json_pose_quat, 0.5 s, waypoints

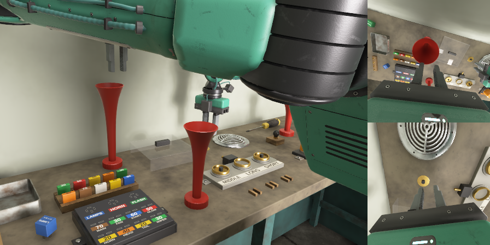R 649 -131 74, -1 2 -100, -94 -34 0, 25. L 675 194 304, 1 0 -100, 11 -99 0, 25. Base. Camera -103 508 412, 78 -55 -30, -56 -83 4
{"right": {"position": [0.649, -0.131, 0.074], "rotation": [0.004, -0.818, 0.576, 0.008], "gripper": 0.025}, "left": {"position": [0.675, 0.194, 0.304], "rotation": [0.002, 0.999, 0.053, 0.003], "gripper": 0.025}, "base": [0.000, 0.000, 0.000]}

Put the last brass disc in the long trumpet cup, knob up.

{"right": {"position": [0.666, -0.124, 0.037], "rotation": [0.001, -0.786, 0.618, -0.001]}, "left": {"position": [0.675, 0.193, 0.304], "gripper": 0.026}}
